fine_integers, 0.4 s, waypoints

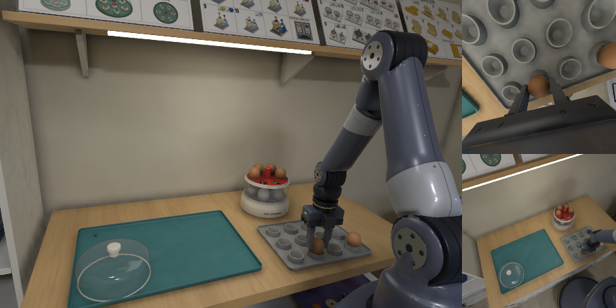R 368 -134 44, 0 0 -100, -42 -91 0, 42. Base. Camera -58 563 540, 75 -60 -29, -61 -79 7
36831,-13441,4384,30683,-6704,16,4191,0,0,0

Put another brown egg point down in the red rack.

38484,-13963,9390,30647,-6835,39,3603,0,5,0
